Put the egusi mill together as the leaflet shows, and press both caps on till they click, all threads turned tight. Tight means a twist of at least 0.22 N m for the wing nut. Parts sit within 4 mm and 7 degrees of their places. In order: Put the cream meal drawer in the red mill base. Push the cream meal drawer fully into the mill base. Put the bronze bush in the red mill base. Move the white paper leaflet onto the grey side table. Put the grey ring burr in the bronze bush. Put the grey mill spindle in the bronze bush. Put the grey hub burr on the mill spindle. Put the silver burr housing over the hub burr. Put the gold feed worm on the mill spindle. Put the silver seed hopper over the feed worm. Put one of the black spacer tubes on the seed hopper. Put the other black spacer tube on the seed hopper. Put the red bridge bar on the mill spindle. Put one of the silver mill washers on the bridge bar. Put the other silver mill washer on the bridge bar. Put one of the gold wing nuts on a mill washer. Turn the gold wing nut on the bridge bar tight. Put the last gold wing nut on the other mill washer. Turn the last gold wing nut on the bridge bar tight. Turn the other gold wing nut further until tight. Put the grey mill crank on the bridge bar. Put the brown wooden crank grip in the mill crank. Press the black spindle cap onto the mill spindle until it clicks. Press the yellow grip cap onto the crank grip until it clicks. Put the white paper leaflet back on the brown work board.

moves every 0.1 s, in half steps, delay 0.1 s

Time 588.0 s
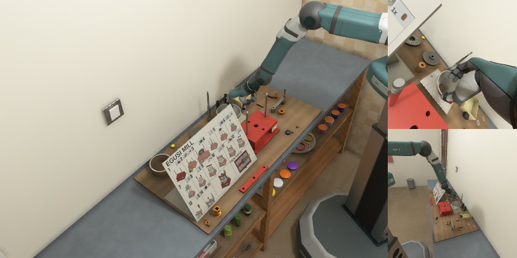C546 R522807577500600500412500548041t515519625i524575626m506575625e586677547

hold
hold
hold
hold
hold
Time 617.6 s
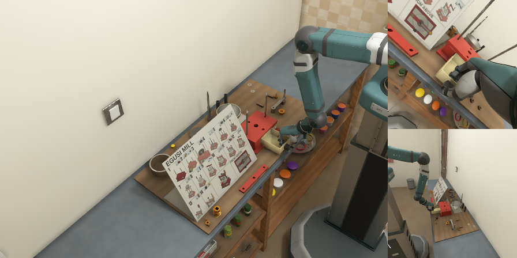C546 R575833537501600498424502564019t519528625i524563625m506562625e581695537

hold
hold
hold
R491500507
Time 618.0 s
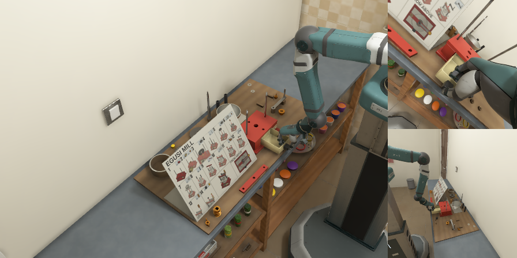C546 R575833537501600498423503564019t519528625i524563625m506562625e581694537

R483502516
R478502520
R480500520
R478500520
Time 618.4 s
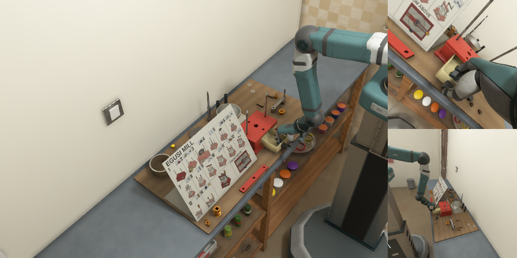C546 R571834540501600498423502564020t519528625i524563625m506562625e581694537

R480500520
R480500520500500500500
R482500518
R487500511
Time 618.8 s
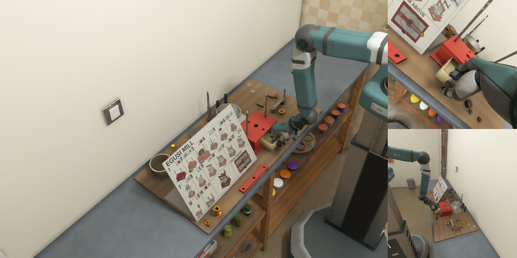C546 R567834544502600498423503564020t519528625i524563625m506562625e582693537

hold
hold
hold
Rt500518495i499491497m500493497
Rt500499500i500499500m500499500
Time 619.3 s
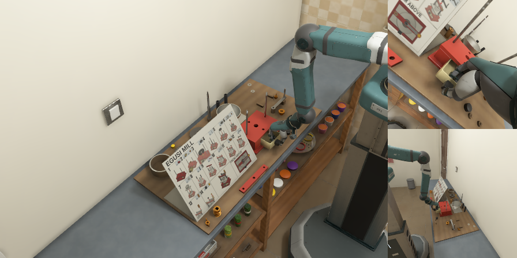C546 R566834545502600498423503564020t519528625i524564625m506563625e582693537

Rt500498500i500502500m500502500
Rt500496500i500504500m500504500
Rt499492499i500510500m500510500
Rt497493499m500510500
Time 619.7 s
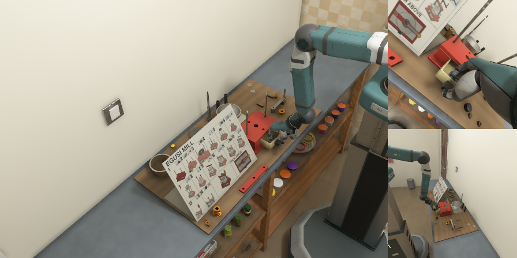C546 R566834545502600498423503564030t518523625i524568626m506567625e582693537

Rt497496500i500505500m500506501
Rt498500500m500502500
hold
hold
R502478500502500504500t499490500i500511500m500511500
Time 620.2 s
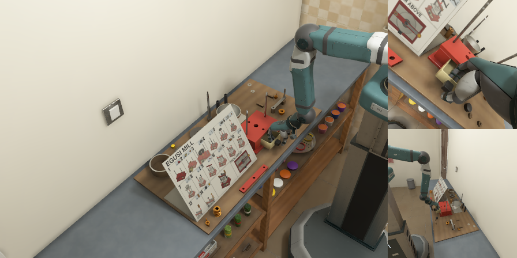C546 R566834545502600498423503564039t516520624i524573626m506573625e582693537

R502460498507502509500
R504468496516500519500
R505490493523500528500
R507502491525500532500
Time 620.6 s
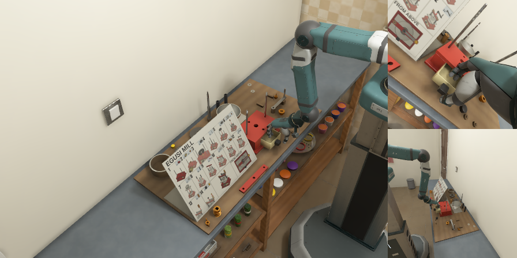C546 R566828545492599506424490564058t515510625i524584626m506584625e582693537

R507504491527500532500
R507504493527500534500
R507506491527500534500
R507506493527500534500
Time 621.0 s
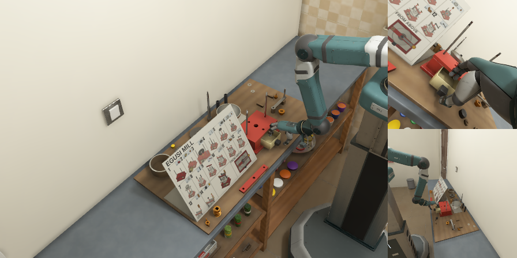C546 R566828544469592524430461560060t515510624i524584626m506584625e584709535

R505506493527500532500
R500506498525500528500
R492504505518500522500
R485502515511500513500
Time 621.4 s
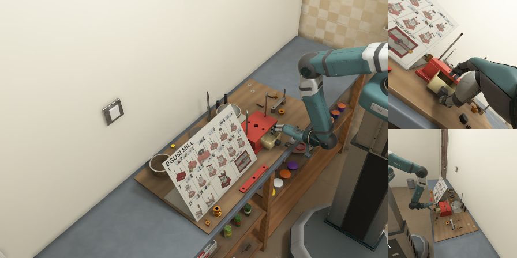C546 R566829544450578539441437550060t515510624i524584626m506584625e588724531

R478502522
R472502527500500500500
R472500527
R472500527
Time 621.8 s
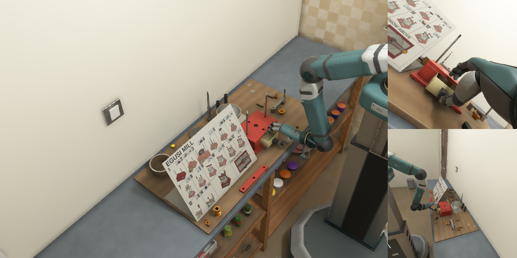C546 R561829549448574542443433548060t515509624i524584626m506584625e588723532

R474498524500500500500
R478500520
R483500516
R489500513
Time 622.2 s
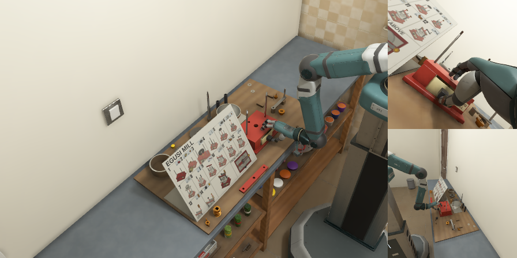C546 R556829554448574542443433548060t515509624i524584626m506584625e588722532

R493500511
R495500507500500500500
hold
hold
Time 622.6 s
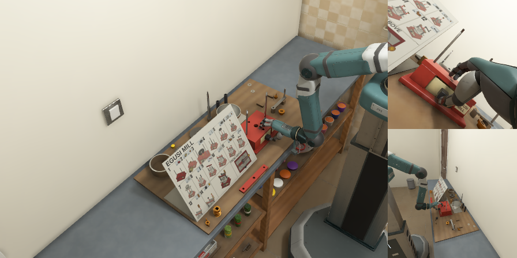C546 R555829555448575542443434549062t515508624i524584626m506584625e588721533

R498500502
Rt500503500
hold
Rt500504500
hold
R500498500t500502500i500495500m500495500
R509484489t500501500
R520468480m500495500
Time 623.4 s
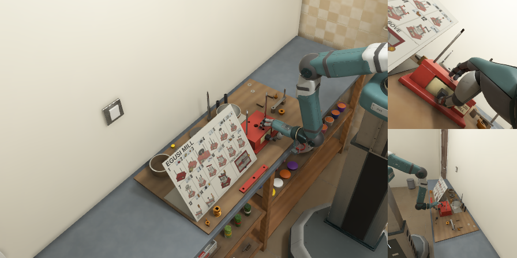C546 R555828554448575542443433549057t515508624i524581626m506581625e587721533

R518456482498500500500t500507500i499498500m500498500
R513454489496500498500t500511500i499497500m500497500
R509466493490502497500t500505500i500499500m500499500
R513482493481504494500t500511499i500494499m500494499
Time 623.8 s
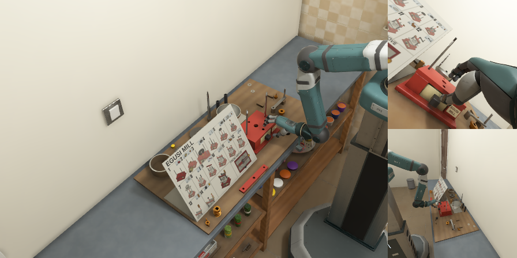C546 R559819551449577539443436551046t515516624i523578626m506577625e585712535

R519492490469508489500t500499500i500501500m500501500
R527496488459512486500
R533498483448516483500i500503500
R536498481444520481500
